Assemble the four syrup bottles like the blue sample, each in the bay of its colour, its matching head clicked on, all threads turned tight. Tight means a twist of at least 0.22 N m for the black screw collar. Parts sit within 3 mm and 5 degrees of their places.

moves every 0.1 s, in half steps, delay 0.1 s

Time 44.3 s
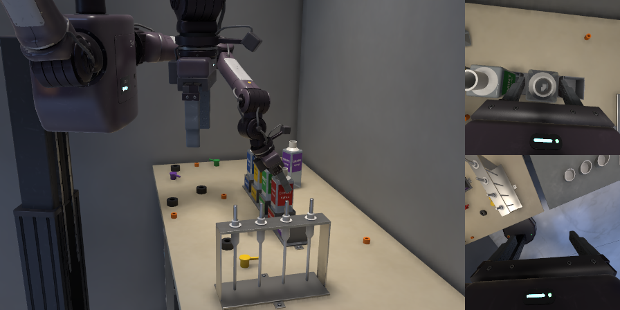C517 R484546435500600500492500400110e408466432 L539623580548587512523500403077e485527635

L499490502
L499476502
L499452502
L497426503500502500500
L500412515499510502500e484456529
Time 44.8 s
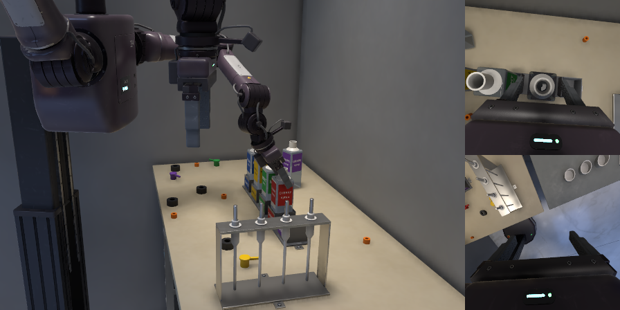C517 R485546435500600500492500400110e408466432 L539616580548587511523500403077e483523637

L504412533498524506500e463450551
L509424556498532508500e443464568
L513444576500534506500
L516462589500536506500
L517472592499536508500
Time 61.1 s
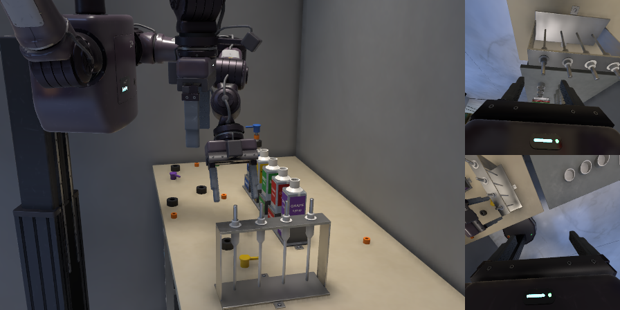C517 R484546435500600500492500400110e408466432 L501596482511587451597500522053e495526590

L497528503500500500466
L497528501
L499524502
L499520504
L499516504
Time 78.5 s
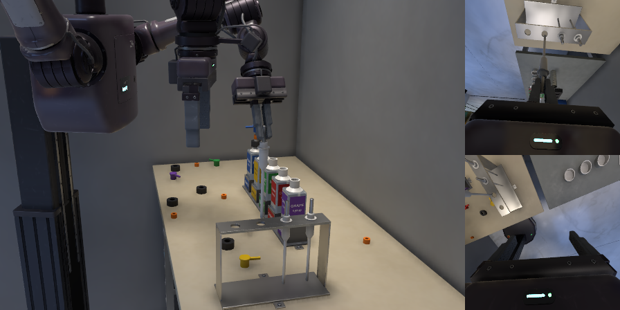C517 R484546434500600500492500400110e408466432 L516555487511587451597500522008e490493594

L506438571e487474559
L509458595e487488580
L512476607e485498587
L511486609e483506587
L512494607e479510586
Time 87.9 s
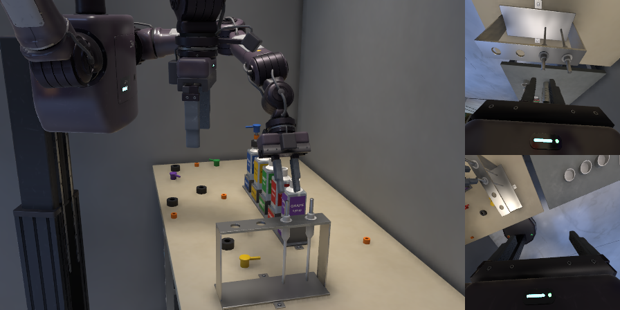C517 R484546435500600500492500400110e408466432 L530592488511587451597500522026e495513590

hold
hold
hold
hold
L498498506
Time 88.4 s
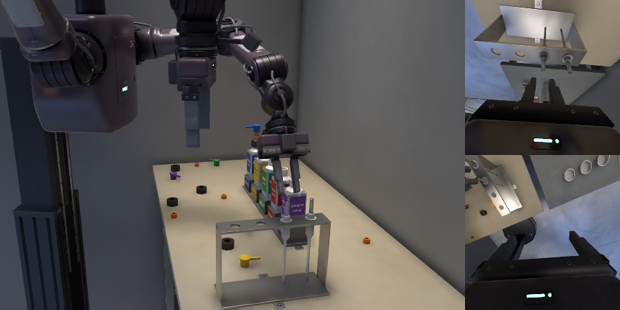C517 R484546434500600500492500400110e408466432 L530592488511587451597500522026e495513590

L498498506
hold
hold
L496506505
L496514507
L496520505
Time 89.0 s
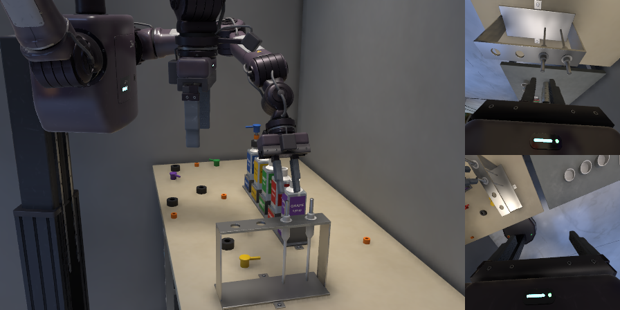C517 R484546434500600500492500400110e408466432 L530594489511587451597500522026e495514591

L497522503
L497528503
L497528501
L497526501
L497522503
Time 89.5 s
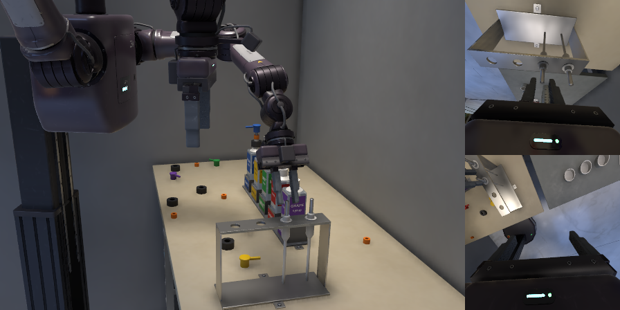C517 R484546434500600500492500400110e408466432 L530601489511587451597500522026e495518590

L497518503
L497512503
L499506504
hold
hold
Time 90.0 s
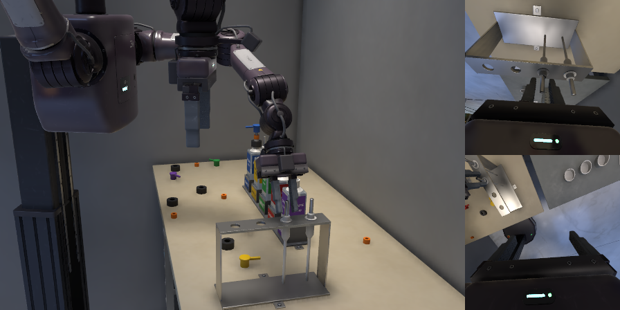C517 R484546435500600500492500400110e408466432 L530605489511587451597500522026e495520589

L497498501
hold
hold
hold
L497498501
hold
hold
hold
L497498503500500500474
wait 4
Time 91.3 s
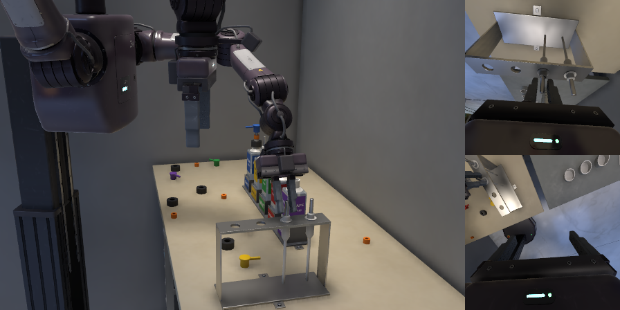C517 R484546435500600500492500400110e408466432 L530605489511587452597500522008e495520589

hold
L497490501
L497472501e502482501
L497450503e499470502
L497428503e498462506
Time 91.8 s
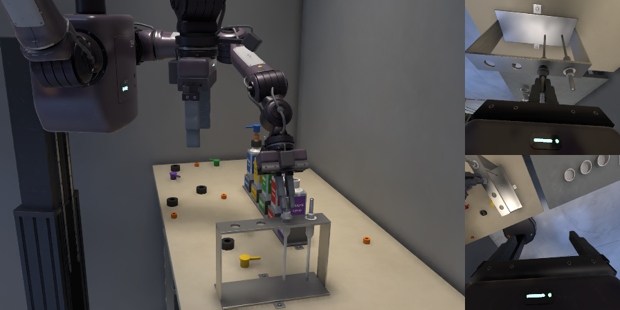C517 R484546434500600500492500400110e408466432 L530597489511587451597500523008e495516590

L497412503e496456505
L497408501e494456504
L497410501e493458502
L497410501e491458501
L497408501e489454496
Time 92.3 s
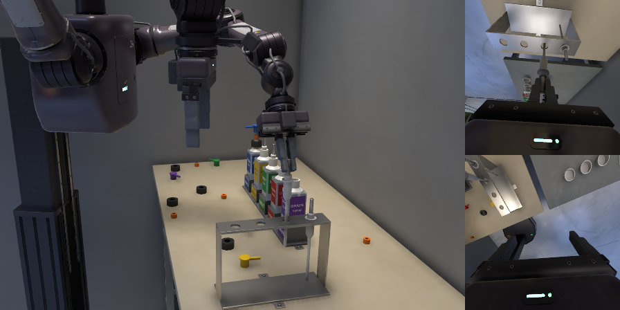C517 R484546434500600500492500400110e408466432 L530572489511587451597500522008e494504592

L497410501e487454494
L498408508e485454500
L498404518
L501412542
L504430573
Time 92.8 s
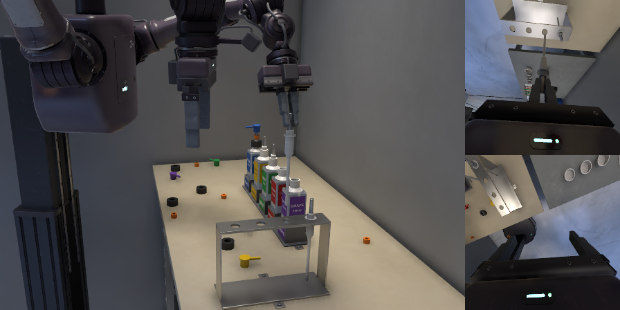C517 R484546434500600500492500400110e408466432 L530548495511587452597500523008e490491595

L505452596
L505468609e484490583
L506480611e479494584
L505488609500500500500e478502581
L506492607e475506578
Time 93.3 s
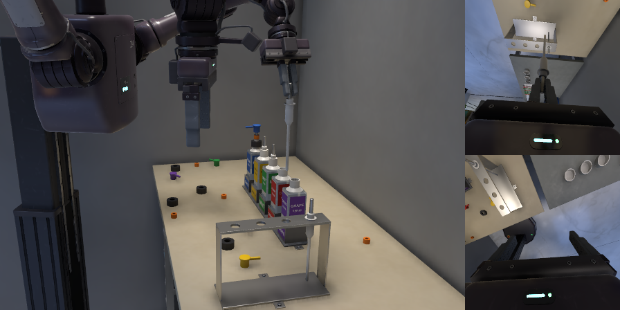C517 R484546435500600500492500400110e408466432 L533541521511586451597500523008e485489619

L505494609e470506572
L504498611e467510569
L506500611e467512565
L506504611e466514559
L506510611e464514554
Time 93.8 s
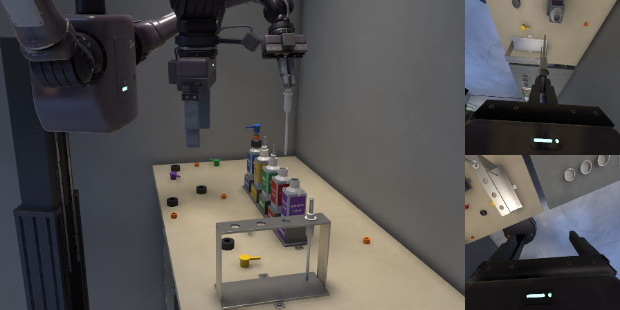C517 R484546435500600500492500400110e408466432 L535541551511586451597500523008e475492639

L505518609
L505528602
L503544587
L503564562
L501562536
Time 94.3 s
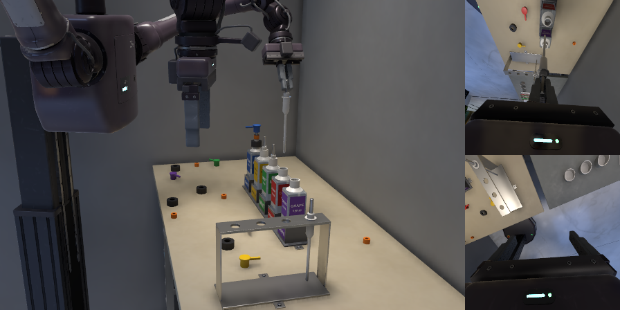C517 R484546435500600500492500400110e408466432 L537552576511586451597500522008e467499652

L500546515
L497526501
hold
hold
L497498501
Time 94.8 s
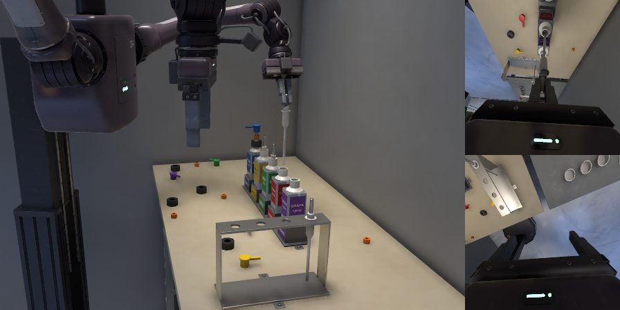C517 R484546435500600500492500400110e408466432 L537559578511587451597500523008e466502653

hold
hold
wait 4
L496504501
L496512501502500501500
L497520501e506498496
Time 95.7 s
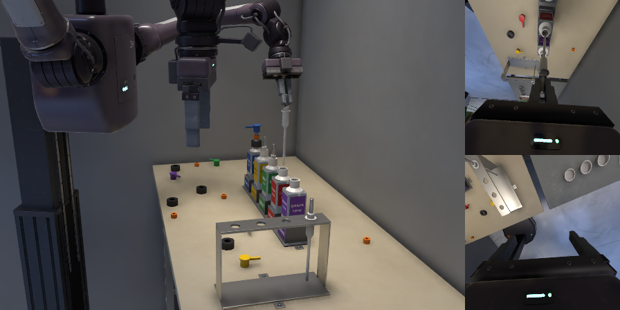C517 R484546435500600500492500400110e408466432 L537560578511587452597500523008e467503653

L498528499
L496542499
L496560501
L497578503
L499590504
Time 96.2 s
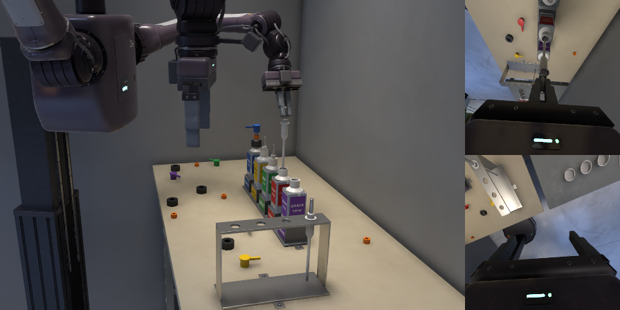C517 R484546435500600500492500400110e408466432 L537572577511587452597500522008e467507654

L499594502e511528497
L497590501e513522494
L496574499e513524494
L496556501
L497540501
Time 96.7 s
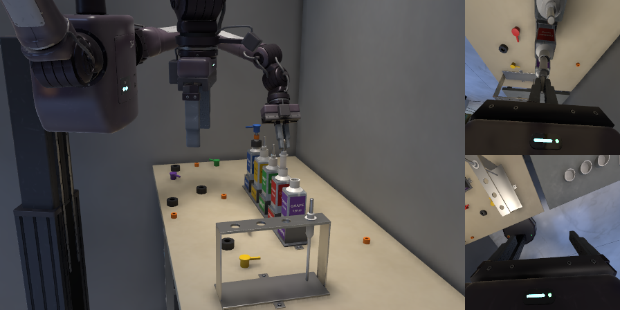C517 R485546435500600500492500400110e408466432 L537597578511587452597500522008e470514653

L497530501
L498522499
L498516499
L497508501
L497502501
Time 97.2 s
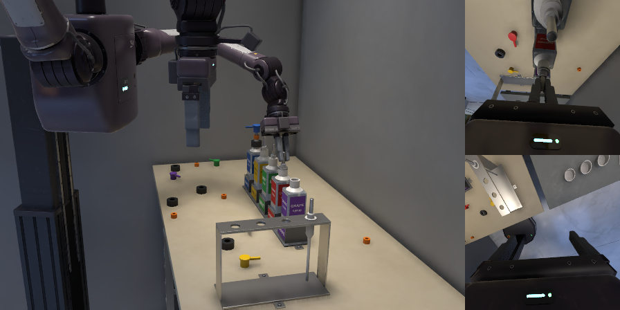C517 R484546435500600500492500400110e408466432 L537603578511587452597500523008e471517652

hold
hold
L497500501500500500518
hold
hold
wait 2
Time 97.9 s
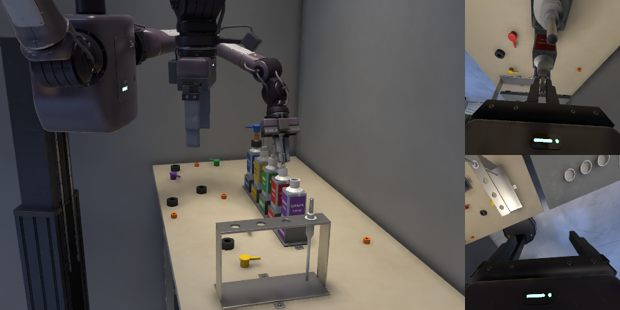C517 R484546435500600500492500400110e408466432 L537603578511587452597500523025e471517652

hold
L498488499
L498474499
L498454499
L496432499
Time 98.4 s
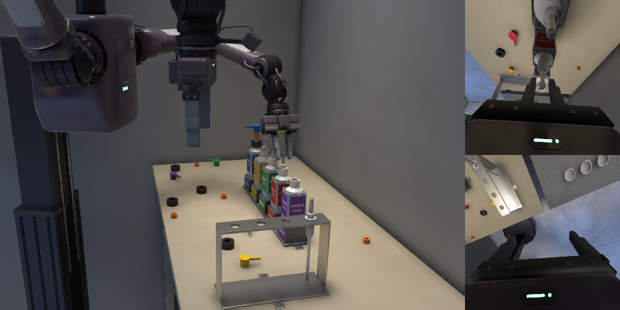C517 R484546435500600500492500400110e408466432 L537598578511587452597500523026e470515653

L498416487e499466496
L501416465
L505428439
L507448418
L507468406
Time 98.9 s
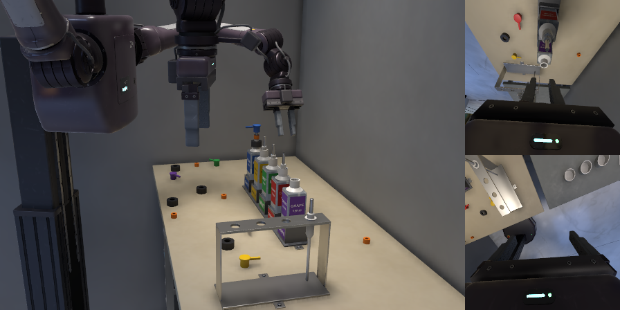C517 R484546435500600500492500400110e408467432 L538578565511587452597500523026e474507648

L508478402e549484438
L507484401e549488432
L507488401e545492431
L507492401e543496426
L508494402e538496420
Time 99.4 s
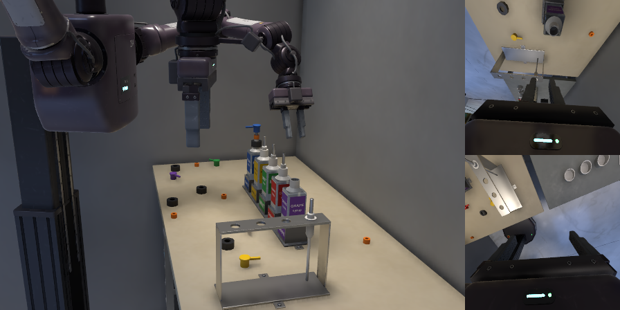C517 R484546435500600500492500400110e408466432 L541575537511587452597500523026e486504629

L508498402
L507500399498500499500
L507504401
L508508404
L507518406
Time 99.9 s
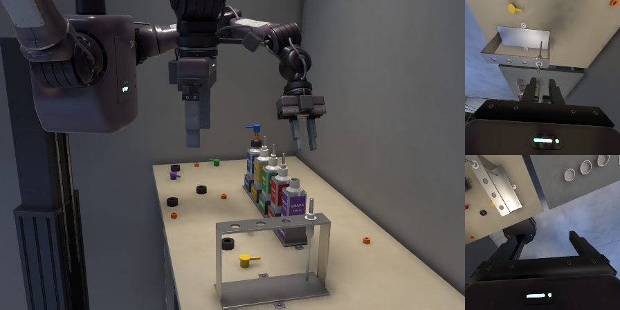C517 R484546434500600500492500400110e408466432 L544576507510587452597501522026e494506605

L506530409e508518404
L504546428e503524419
L502560454
L500558479
L499540496
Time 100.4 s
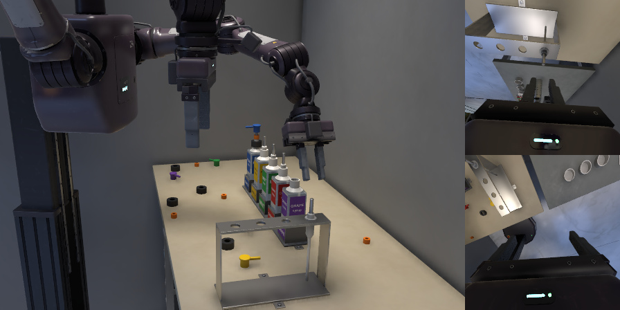C517 R484546434500600500492500400110e408466432 L545590491510587452597501522026e495513587

L499520504
hold
L497500503
hold
hold
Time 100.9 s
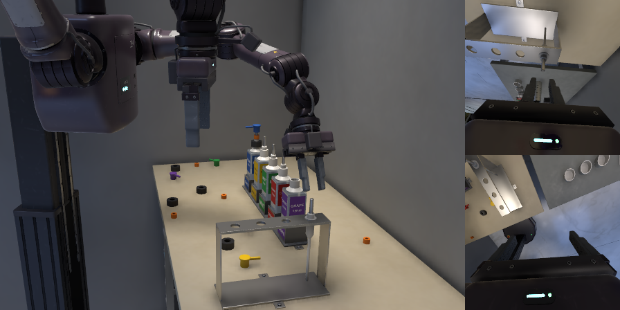C517 R484546434500600500492500400110e408466432 L545592491511587451597500523026e495515586

L496506505
L494514506
L494520506
L496522505
L499528504
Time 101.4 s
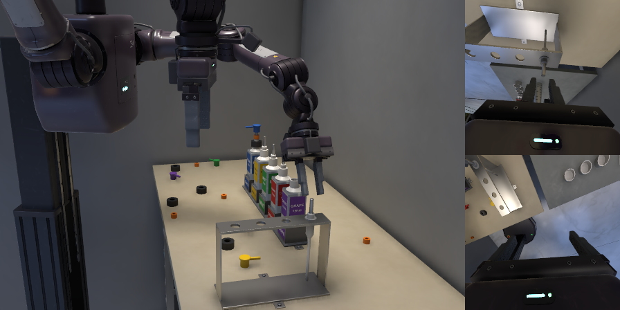C517 R484546435500600500492500400110e408466432 L544597492511587452597501523026e495517587

L497530501
L497526501
L497522501
L497516503
L497512503
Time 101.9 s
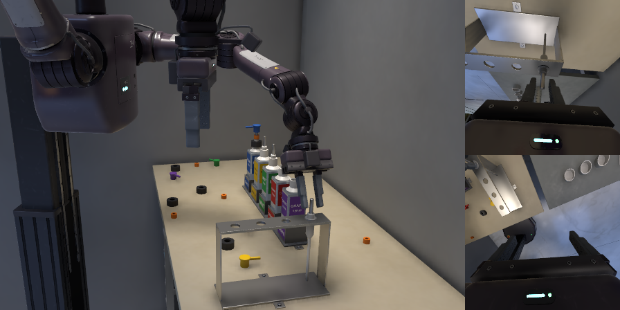C517 R484546434500600500492500400110e408466432 L544604492511587452597500522026e495522586

L497506503
hold
hold
hold
L499498504498500499474
hold
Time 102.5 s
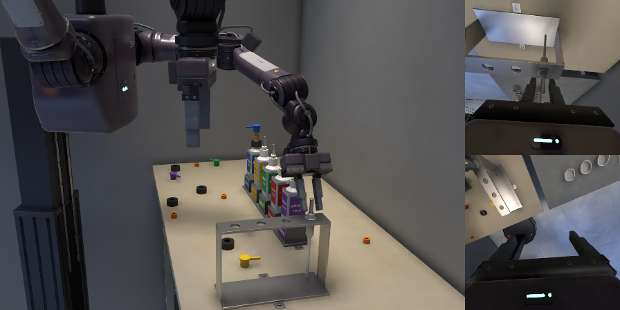C517 R484546434500600500492500400110e408466432 L544605492511587451597500523026e495522586

hold
hold
hold
hold
L497488501
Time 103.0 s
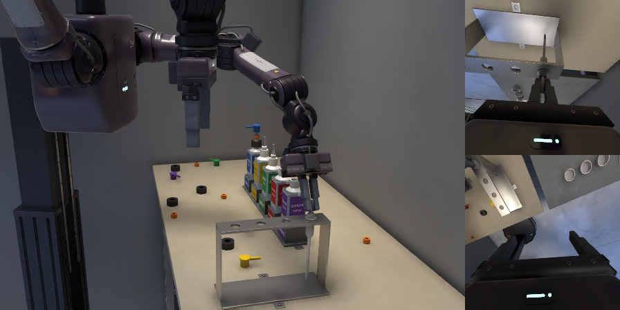C517 R484546434500600500492500400110e408466432 L545605492511586451597500523008e495522586

L497472501
L497450503
L497428503e499456502
L497412503
L497408503
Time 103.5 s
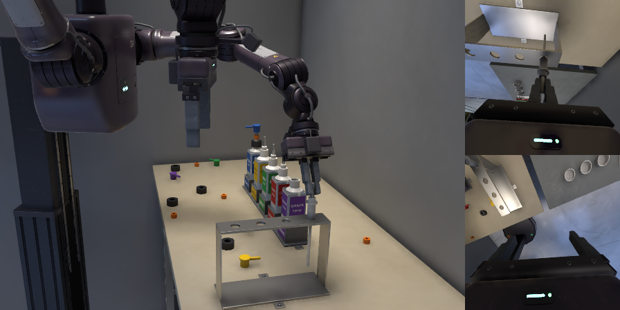C517 R484546435500600500492500400110e408466432 L545590492511586451597500523008e495513588

L497410503
L497410501
L497410501
L497410503
L496414511
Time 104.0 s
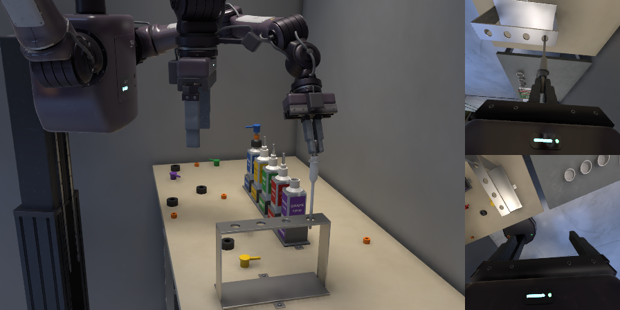C517 R484546434500600500492500400110e408466432 L545565492511586451597500523008e493502589

L495424528e489458509
L495442555e491462535
L495462587
L495478606500500500500
L496486612
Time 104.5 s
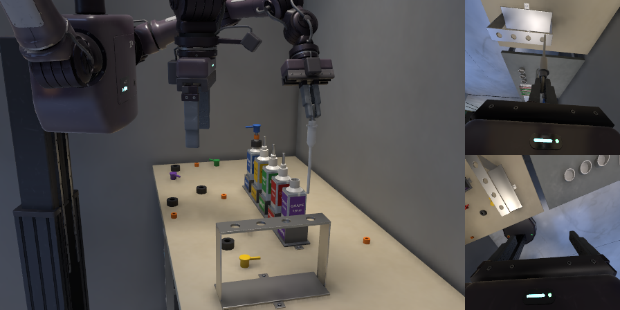C517 R484546435500600500492500400110e408466432 L544551512512586451597500523008e490494604

L494492611
L492496609
L492500609e473502577
L494504609e467502576
L494514603
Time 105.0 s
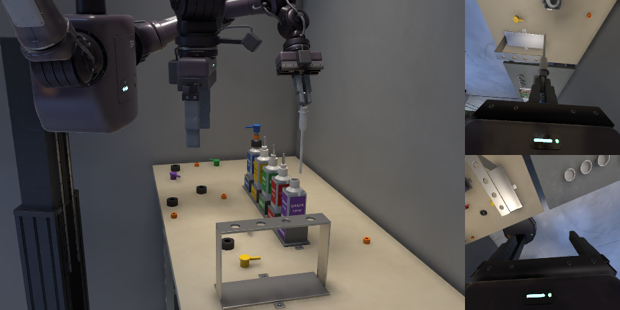C517 R484546434500600500492500400110e408466432 L544551539511586451597500523008e483495629

L495528589
L496536564
L498534533
L499522508
L498508499
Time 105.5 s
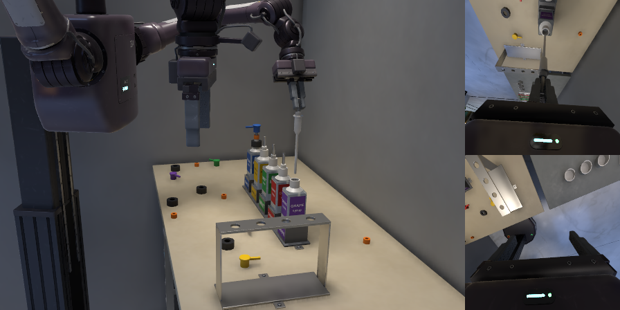C517 R485546435500600500492500400110e408466432 L543559553511587451597500522008e479500638

L496500499
hold
hold
hold
hold
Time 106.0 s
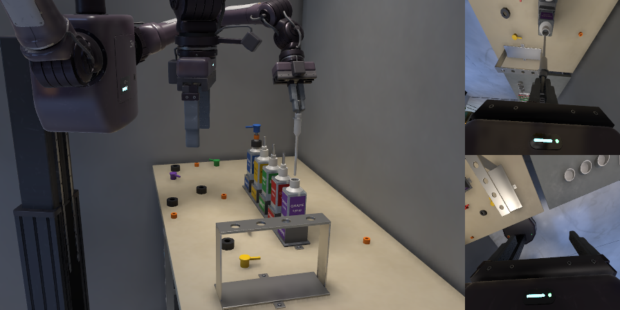C517 R484546435500600500492500400110e408466432 L543559553511587451597500523008e479500638

hold
hold
L497504503
L497510503
L497520503
L497530503
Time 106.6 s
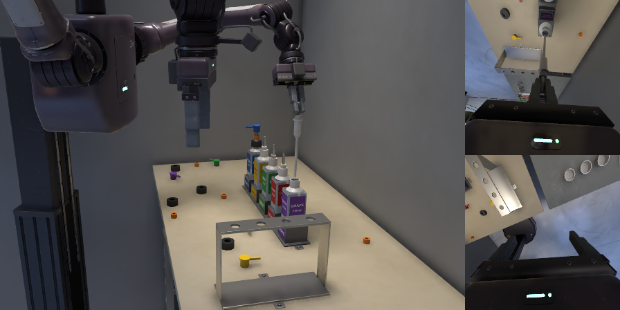C517 R484546435500600500492500400110e408466432 L543561553511587451597500523008e479501639

L497544503
L497558501
L497578501e509530499
L497592501e509532499
L497594501
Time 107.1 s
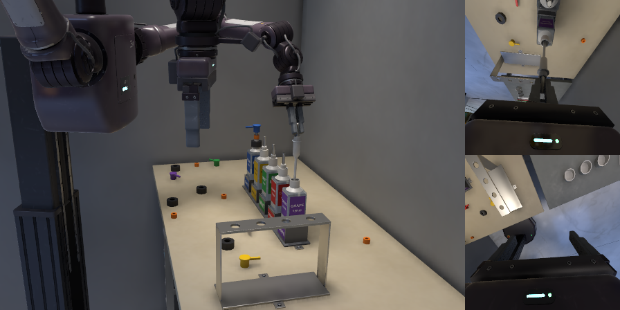C517 R484546435500600500492500400110e408466432 L543583553511587451597500522008e481508639

L497588501
L497574503
L497558503
L497542501
L497530501
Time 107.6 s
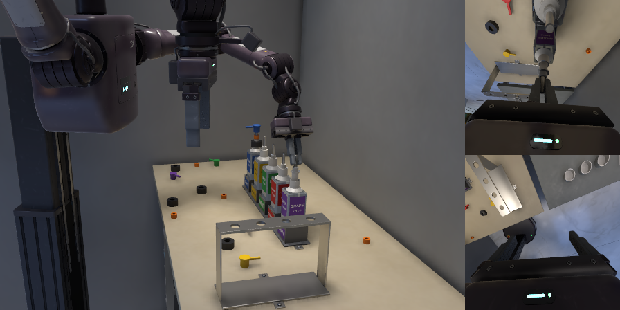C517 R484546435500600500492500400110e408466432 L543600553511587451597500522008e483517638

L497522501
L497516501
L497508501
hold
hold
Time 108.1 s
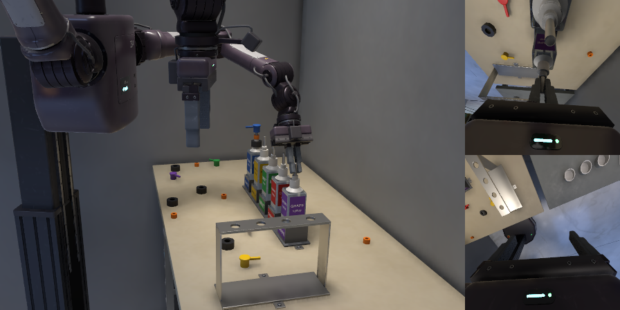C517 R484546435500600500492500400110e408466432 L543603553511587451597500523008e483519638

L497500501500500500540
L497500501500500500540
L497500501500500500540
L497500501500500500540
L499498502500500500530
hold
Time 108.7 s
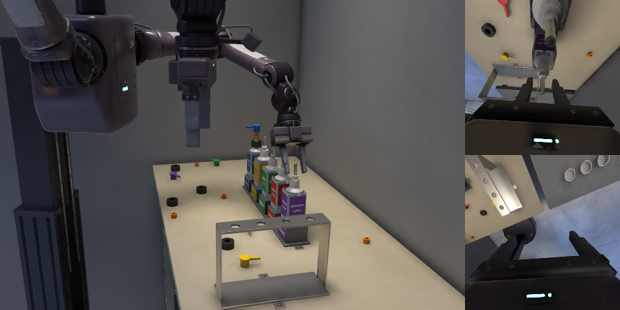C517 R484546435500600500492500400110e408466432 L543604553511587451597500523048e483519637

hold
hold
L497490501
L497474501
L497450503e497472501
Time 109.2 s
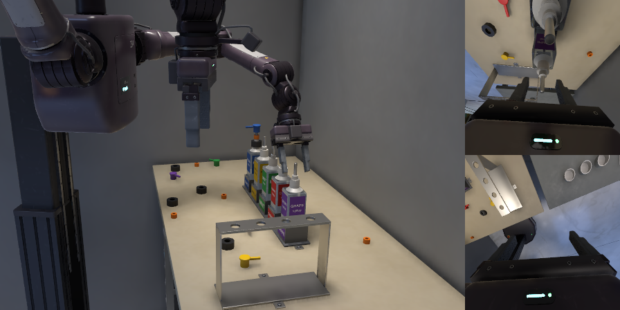C517 R485546435500600500492500400110e408466432 L543600553511587451597500523055e483518638

L494426504500498500500
L483422520502496501500
L466436541506494502500
L451460562508492502500
L437488578510490503500
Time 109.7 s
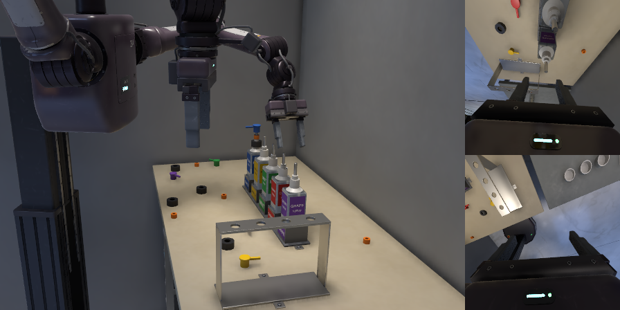C517 R484546434500600500492500400110e408466432 L535584564513589456596500528055e476510646

L433508585511488504500
L430518587513488506500e442502549
L431524585511488506500e440508544
L431528583511490506500e435512544
L432530581511490506500
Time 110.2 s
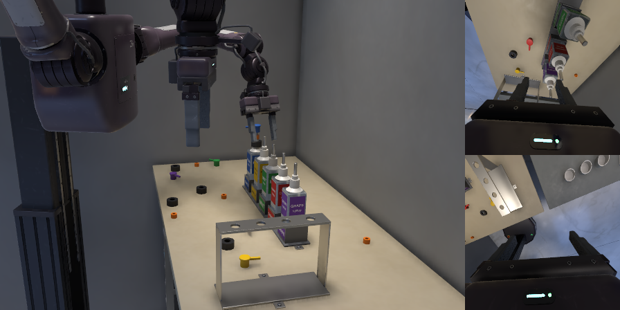C517 R484546435500600500492500400110e409466432 L519589585513593466593501538055e458512661

L434530582511488506500
L434532582511488506500
L431534583513488506500
L432536581513488506500
L434538580511488506500
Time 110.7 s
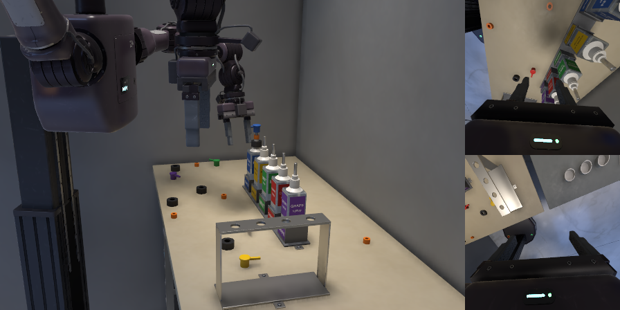C517 R484546435500600500492500400110e409466432 L501599608512597478588500548055e437519670

L435540578511488506500
L435542578510490507500
L435546578510488507500
L436550576510488507500e432518497
L439556571510488507500e440516496
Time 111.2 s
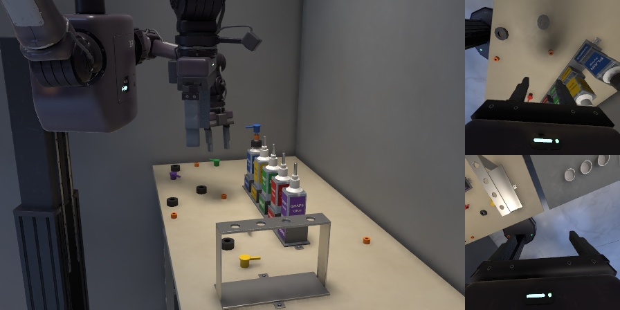C517 R484546435500600500492500400110e409466432 L482613632507599489581501559055e415525671

L443562568511488506500
L449572561510488507500
L457582549510488507500
L469586538510490507500e539478508
L480586523509492505500e568476509
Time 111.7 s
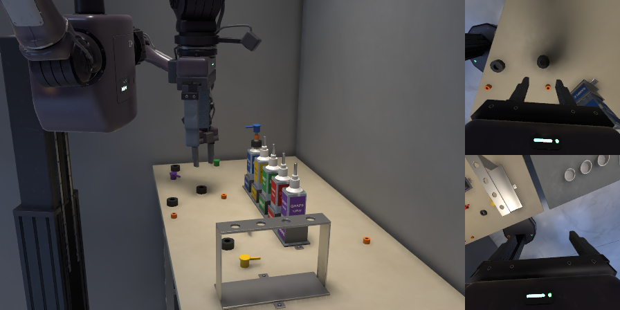C517 R484546435500600500492500400110e409466432 L471635646501600499574500567055e412524671

L491572510505494504500
L495548503
L498522499
L496508499
hold
